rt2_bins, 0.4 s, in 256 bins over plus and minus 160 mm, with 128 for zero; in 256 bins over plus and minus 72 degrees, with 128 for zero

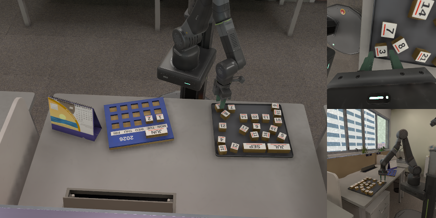R 318 279 56, 0 0 -100, 79 61 0, 40. Base. Camera 1607 509 1448, -61 -25 -75, -39 92 1

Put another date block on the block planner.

0 128 128 113 128 128 128 162 128 128 128
